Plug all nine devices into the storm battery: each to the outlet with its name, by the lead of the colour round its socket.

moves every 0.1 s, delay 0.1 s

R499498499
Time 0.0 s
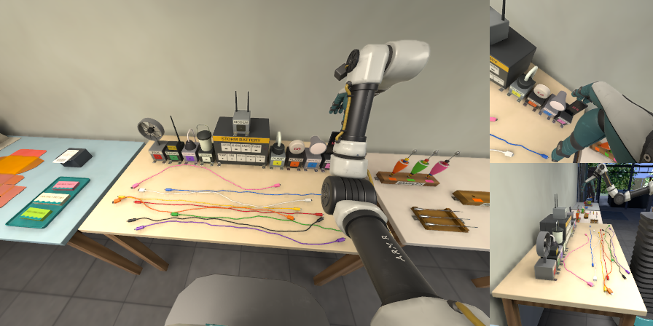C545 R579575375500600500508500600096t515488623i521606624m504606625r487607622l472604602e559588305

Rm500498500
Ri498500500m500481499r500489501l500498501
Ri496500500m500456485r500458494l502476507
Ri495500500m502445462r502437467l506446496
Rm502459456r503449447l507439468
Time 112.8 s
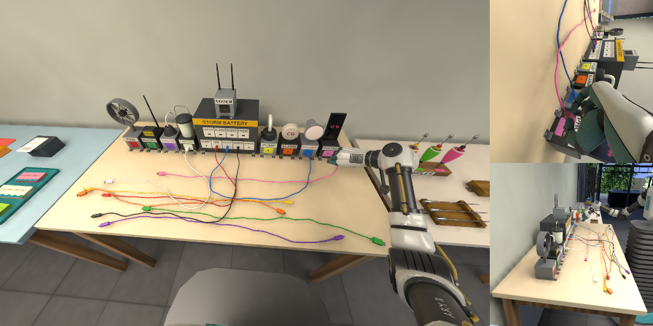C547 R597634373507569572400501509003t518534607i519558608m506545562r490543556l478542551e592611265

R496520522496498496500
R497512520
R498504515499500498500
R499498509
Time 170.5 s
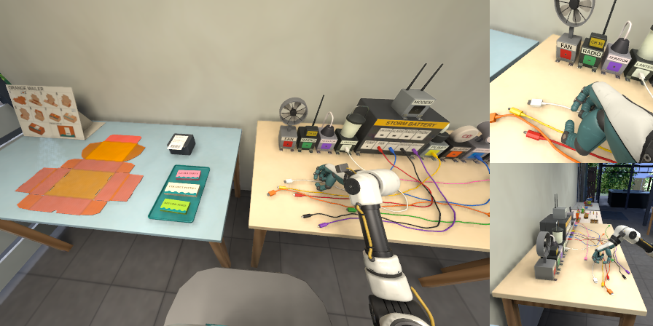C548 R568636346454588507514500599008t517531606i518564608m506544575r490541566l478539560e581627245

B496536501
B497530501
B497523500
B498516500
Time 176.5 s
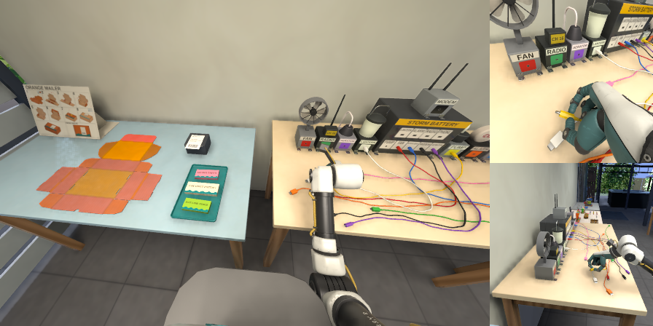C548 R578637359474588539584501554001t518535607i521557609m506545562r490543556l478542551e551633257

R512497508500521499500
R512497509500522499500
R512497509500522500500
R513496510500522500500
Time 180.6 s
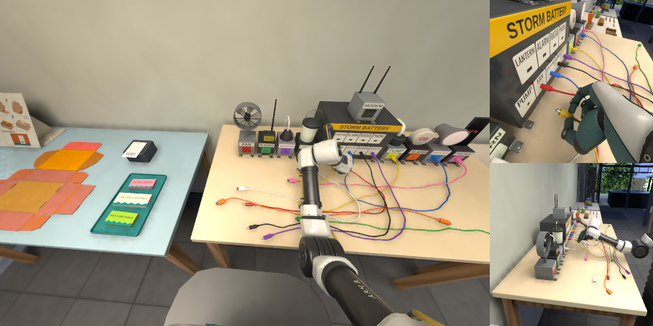C548 R593635369504588547600500491001t520534607i521557609m506545562r490543556l478542551e546623276

hold
R500503510496502500500
R501508521491503500500
R501509528489504501500
R501507526489503501500t502513494i500487491
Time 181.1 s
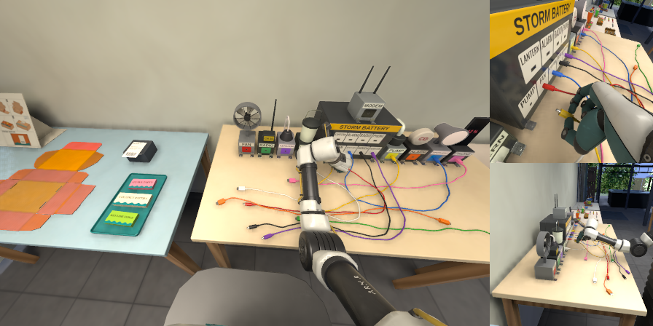C548 R594637373505591542599500489001t520534607i521557609m506545562r490543556l478542551e547619281

R501503521493502500500t503515492i501486489
R501499515497501500500t503517490i502484488
R500498508t502517491i502487491
Rt501512494i502491495r500500499l500500499
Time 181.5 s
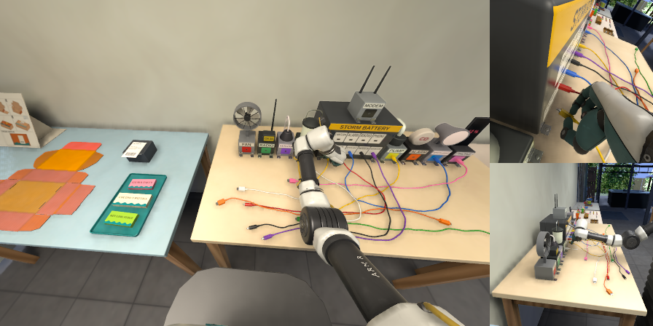C548 R595640381505595532599499486001t521534608i519556607m506545562r490543556l478542551e547608291

Rt500511494i502492495
hold
Ri501491494
R499499500502497500500
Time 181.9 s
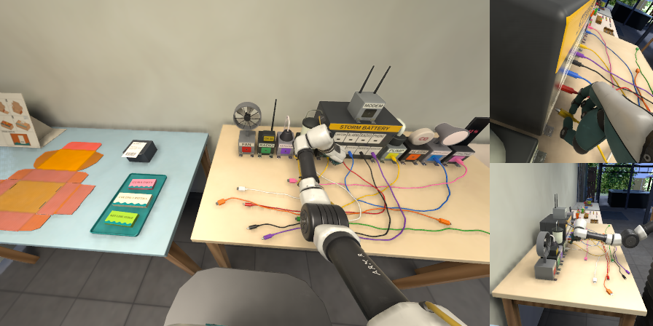C548 R595640382505595532599499486001t522534608i520556608m506545562r490543555l478542550e547607293

R500499501506491500500
R500499502507489500500
R500498502505492500500
R499497503
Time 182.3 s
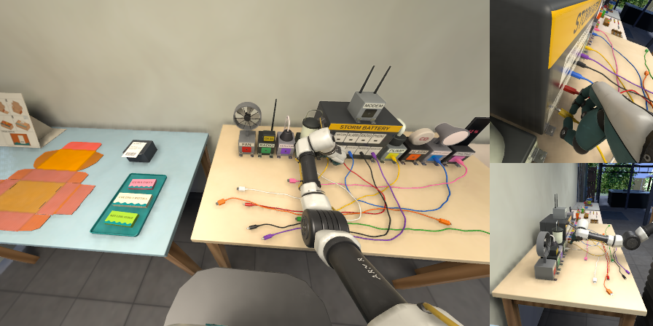C548 R595640383502593537600500495001t521534608i519556608m506545562r490543555l478542550e548611289

R499498503
R499496503501500500500
R499492501502500500500
R499490501503500500500t500512493i502490494l500500501
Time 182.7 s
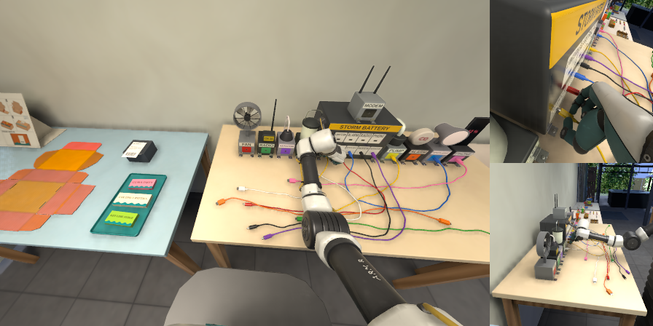C548 R595640384501592539600500497001t521534608i519556607m506545562r490543555l478542550e549611289

R499492501t500514492i502488493
Rt500516491i502486491
R498497501t501518489i502483488
Rt502520488i503482487l501500500
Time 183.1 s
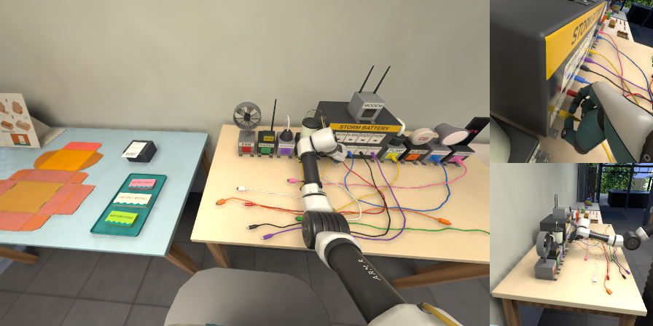C548 R595638385501591541600500497001t520535607i520557608m506545562r490543555l478542551e549611289

Rt502516491i503486491
hold
Rt502518489i504484489
Rt502514492i503487492
hold
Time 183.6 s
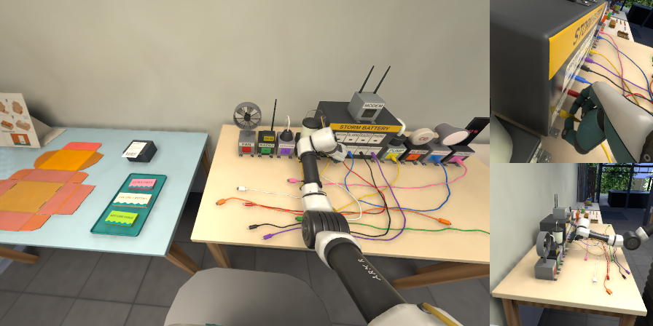C548 R595638385501591541600500497001t519535608i518557608m506545562r490543555l478542551e549611289

R499498501t502516491i503486491
R499498502t502517490i504484490
R499498503t502519488i504483488
R499498504t502520488
hold
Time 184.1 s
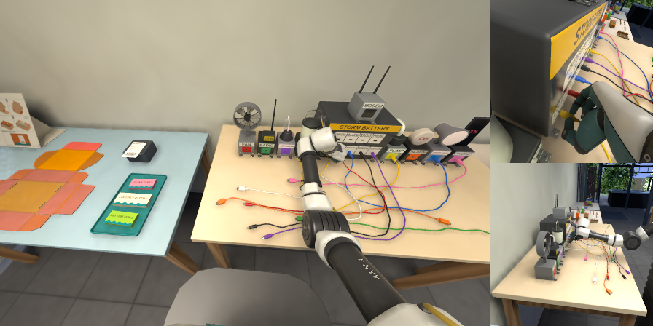C548 R595638386501591541600500497001t519535607i518557608m506545562r490543555l478542551e549610290

hold
hold
R499497501
hold
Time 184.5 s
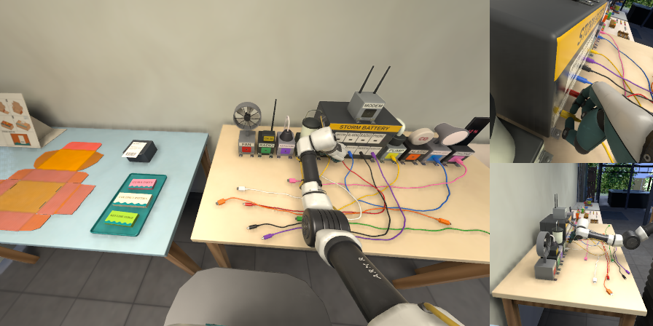C548 R595638386501591541600500497001t518535607i518557608m506545562r490543555l478542551e549610290

hold
R499497501
Rt502510495i502490494
Rt501500500i500499500
Rt500498500i500502500
Rt500495501i499504500
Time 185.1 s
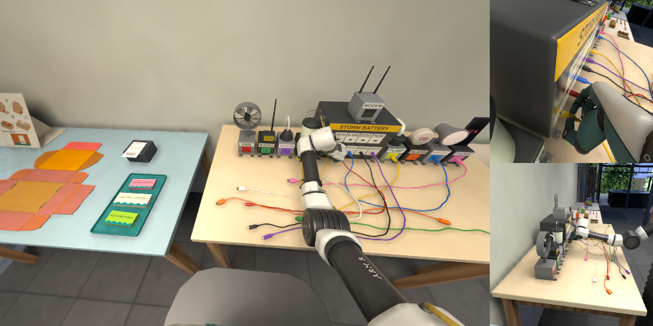C548 R595638386501591541600500497001t518535607i518557609m506545562r490543555l478542551e549610291

Rt500494500i499507499m500499503r500499502l500499501
Rt499496500m500499506r500498506l501497503
Rt500499499i500503500r500499504l500499504
Rt499501499m500500506r500498504l500499503
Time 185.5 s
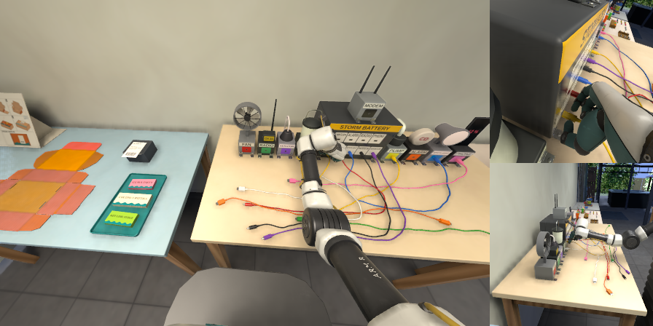C548 R595638386501591541600500497010t518529607i518564608m506544567r490541559l478540553e549609290

Rm500500505r500499505l501499505
Ri500499500m500499505
R499497497r500501503l501500504
R499495496m500500502r500500502l500500502
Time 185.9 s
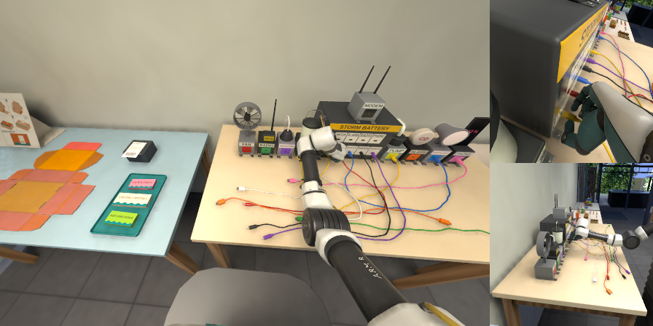C548 R595638386501591541600500497008t517530607i518564608m506544573r490540564l479539558e549609290

R499491493
R499487490
R499486490
R499491493
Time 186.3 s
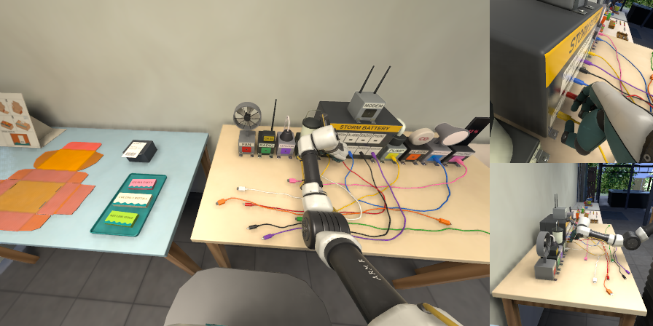C548 R595635384501591541600500497008t517530606i518564608m506544574r490540566l479539559e549611289

hold
hold
hold
R499504498501502500500t500501499i500498499
R498510497502504500500t501504498i501496498m500500498r500500499l500501499
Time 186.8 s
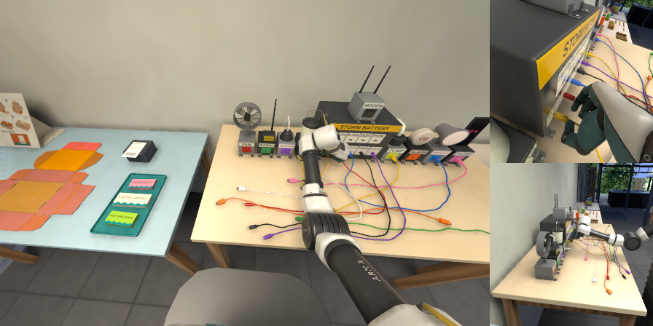C548 R595634383501591541600500497008t517530606i518564608m506544574r490540566l479539559e549612288

R498514496502504500500t500501499i500499499m500499500r500500501l501500500
R498511497502502499500t500503499i500497499m500500499r500500499l500500499
Rt500499501i500501501m500500501r500500501l500500501
Rt500501500i500498500r500500499l500501500
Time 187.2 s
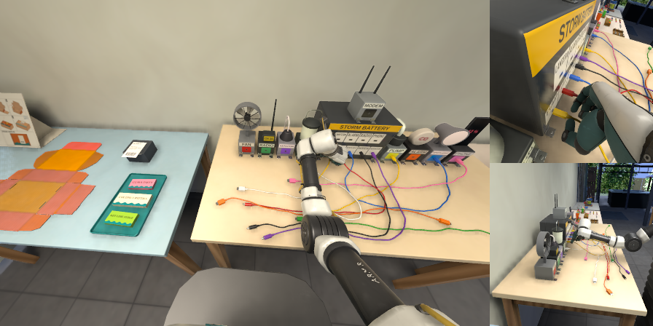C548 R595638382503590543600500493004t518533605i518561607m506543573r490540566l479539559e548613287

Rt500499501i500501501r500500501l500500501
Rt500502500i500498500r500500499l500500499
Rt500504501i500496501r500500501l500499500
hold
Ri501495500
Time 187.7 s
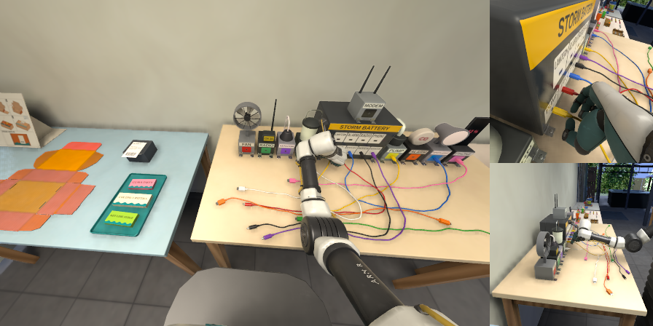C548 R595639382503590543600500493002t518535606i518559608m506543574r490540566l478539559e548614286

Rt500502500i501495500
Rt500497500i501495500
Rt500498499i500499499
Rt500502498i500497498r500500499l501501499
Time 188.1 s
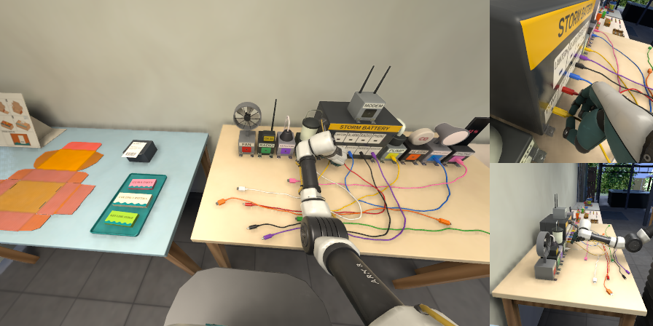C548 R595639382503590543600500493000t517536607i519554609m506543574r490540566l478539559e548614287

Rt501507497i501495496m500500497r500500497l501501498
Rt501508497i501493497l501500497
R499498499i501494497m500500497r500500497l501500497
Rm500500497r500500497
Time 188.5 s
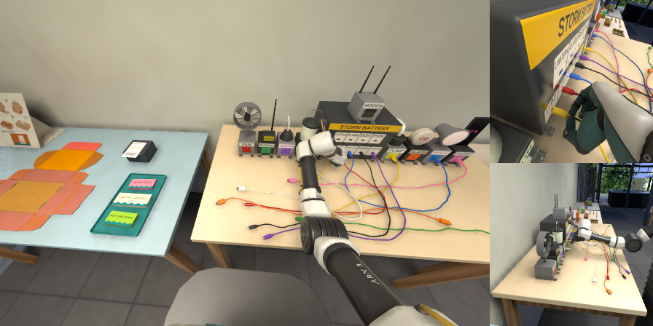C548 R595639382503590543600500493000t518537606i519553607m506543572r490540564l479539557e548614286

Rt501507497i501494497m500500497r500500497l500500498
Rm500500497r500500497l500500498
Rm500500497r500500497l500500498
Ri502493496m500500497l500501498
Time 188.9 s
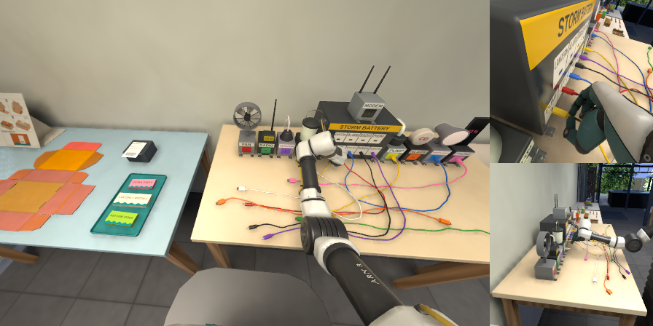C548 R595639382503590543600500493000t517537606i519553608m506544568r490540561l479539555e548614287

R499498500499500500500m500500497r500501497l500501498
R500497501498499501500
R499496503m500501498l500501499
R499496505
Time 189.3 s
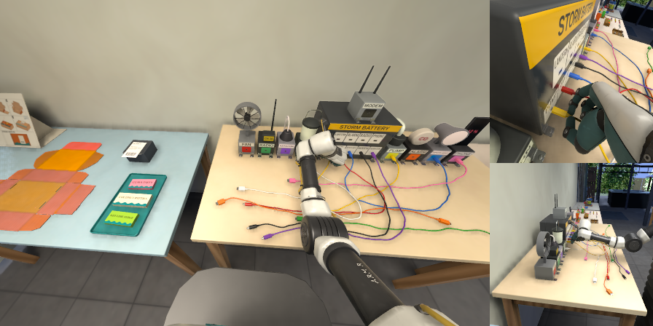C548 R595639382503591542600500493000t518537606i522553609m507544565r490540557l479540552e548613287

R498497506r499501499l500501499
R498497507
R497496508
R497496509r500502499
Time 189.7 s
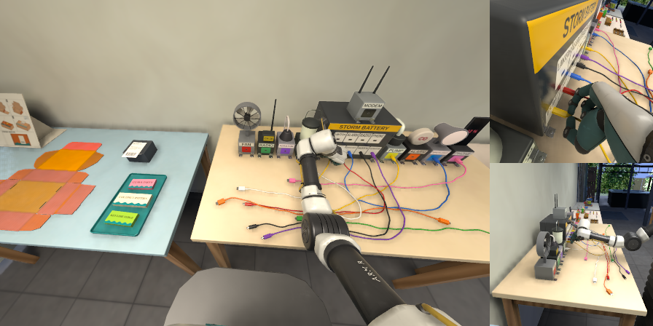C547 R595639383502591541600501494000t518537606i522553608m507545563r490541556l478541551e548612289

R497496510
hold
hold
R498496505
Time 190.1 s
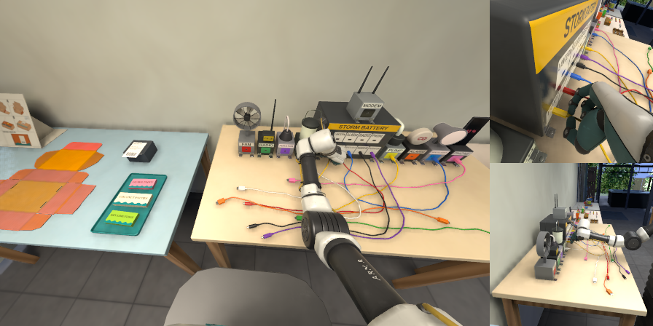C547 R595639384502591541600501493000t518537605i522553608m507545563r490543556l478542551e548611290

R498496501i499493496
Rt500504498i498496497m500500502r500499502l500499501
R498497501t500499500i497502498m500500506r500498506l501498505
Rt500496501i498507499m500501508r500499506
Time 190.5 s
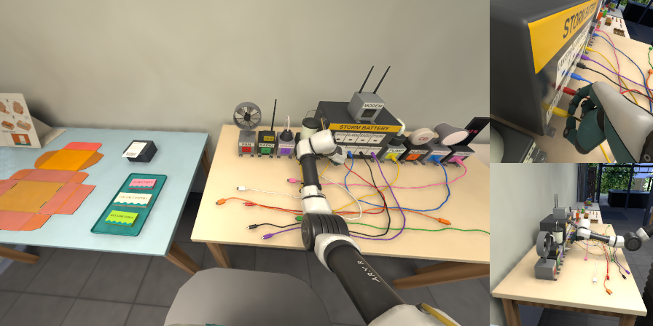C548 R595639383502591542600501494000t517537606i521553608m507545564r490543556l478541551e548612288

Rt501495501i499508500m500500506r500499504l500499504
Ri499507501m500500502r500500502
R500498499i499503500m500499503r500500502l500500502
Ri499500500r500500502
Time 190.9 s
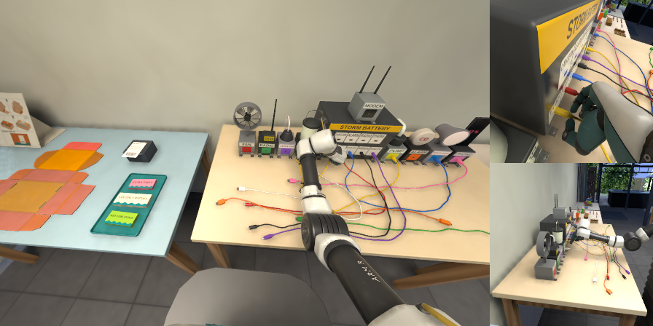C548 R595639383502591542600501494005t518533606i518561608m507545571r490541562l478539556e548612288

Ri500499500r500500502l501500502
Rr500500502
R499497498l500500502
R499496497r500499501l500500501
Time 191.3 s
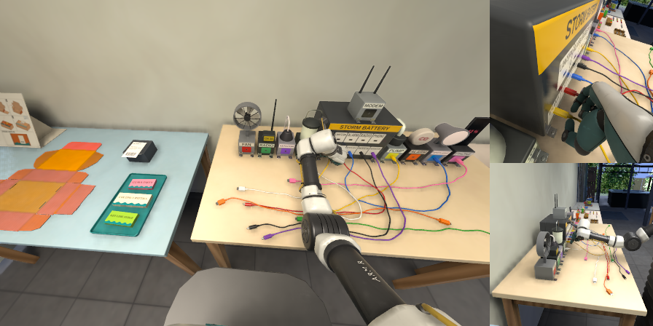C548 R595639383502591542600501494005t518532606i518561608m507544574r490541565l479539559e548612288

R498493494r500499501
R498488489
R498482483t500501500
R498479479
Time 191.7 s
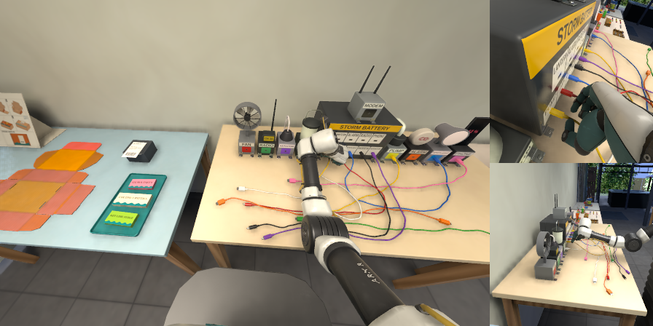C548 R595636381502591542600501494005t518532606i518561608m507544574r490540566l478539559e548613287

R498478479
R498485485
hold
hold
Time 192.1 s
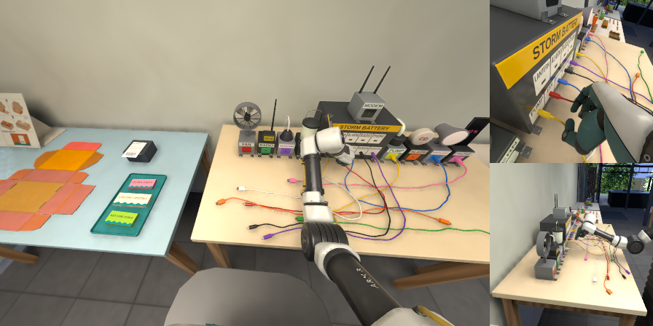C548 R594630374502591542600501494004t518533606i518561608m507544574r490540566l478539559e548617284

hold
hold
R493496491500494500500t499495501i499505500
R487495483500488500500
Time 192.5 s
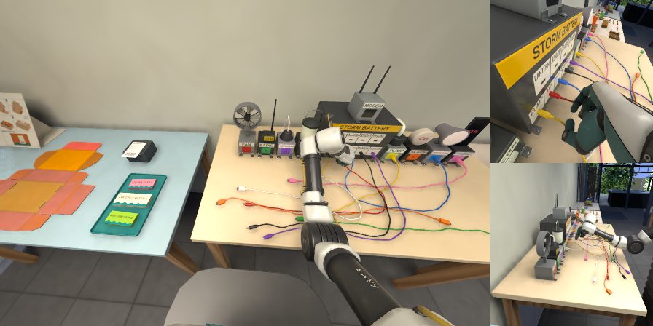C548 R594630374502591542600501494004t518533606i518562608m507544574r490540566l478539559e548617283

R482497480500483499500t500496500
R482499484501481499500i500501500
R482501487501479500500
R484501489501479500500
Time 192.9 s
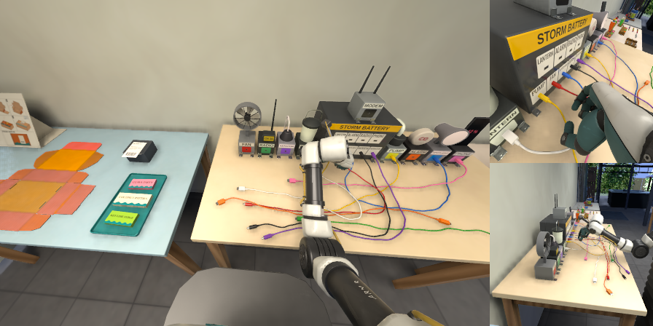C548 R588629368493591542599500517011t517528607i517566608m507544574r490540566l478539559e547623276

R485501490500479500500
R486501490501479500500
R486501491501479501500
R486501491501480501500
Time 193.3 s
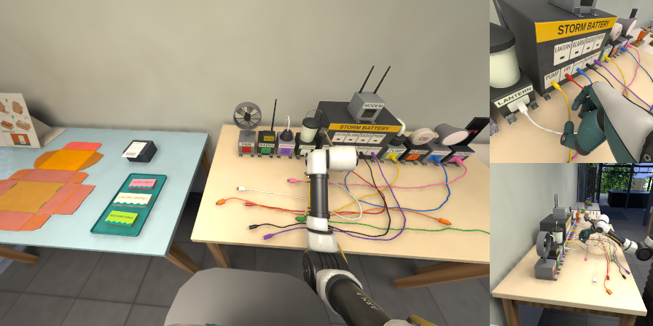C548 R582631364481590539590500544011t517528606i517566608m507544574r490540566l478539559e548627268

R487500492500480500500
R487501491500479500500
R487501492501479501500
R487501492501479501500
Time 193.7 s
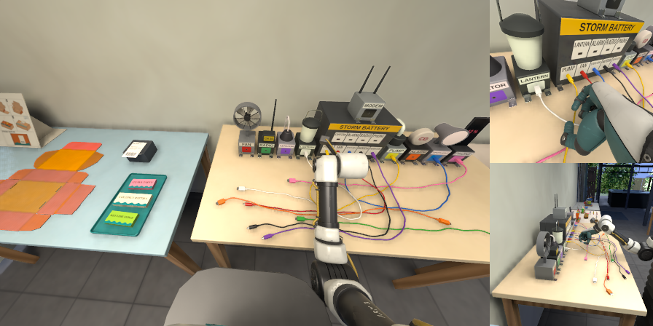C548 R577632361471590532575500566011t517528606i517566608m507544574r490540566l478539559e553630263

R488500492501479501500
R488500492500479500500
R488500492500479500500
R487501492500479501500
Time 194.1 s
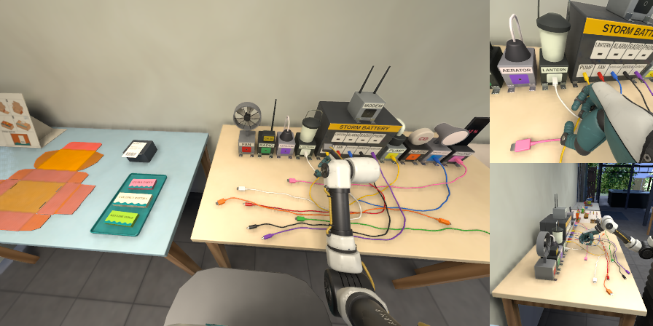C548 R572632358463590524554500584011t517528606i517566608m507544574r490540566l478539559e560630258

R487501492501479501500
R487501493501480501500
R486500493500480501500
R486501492500479501500
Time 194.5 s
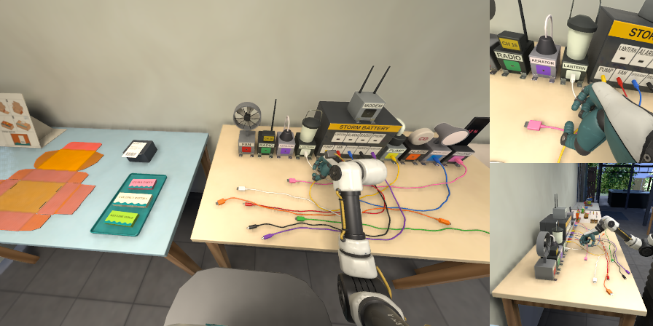C548 R567634355457589513529500596011t517528606i517566608m507544574r490540566l478539559e567629256

R485500492500479501500
R485501492500479501500
R484501492500479501500
R484501491500479501500
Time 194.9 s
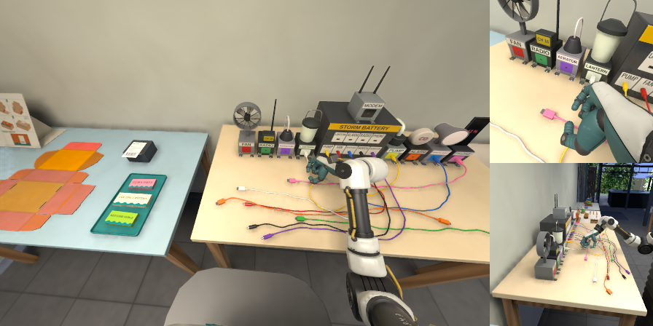C548 R561635352454589500501500600011t517528606i517566608m507544574r490540566l478539559e572628256

R483501490500480501500
R481501489500480500500
R478502488500479500500
R477502488500481501500
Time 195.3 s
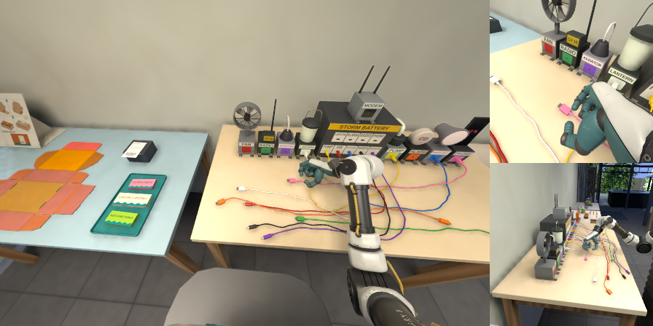C548 R555636348455589488474500597011t517528606i517566608m507544574r490540566l478539559e573626258

R484502491500487501500
R493500495
hold
hold
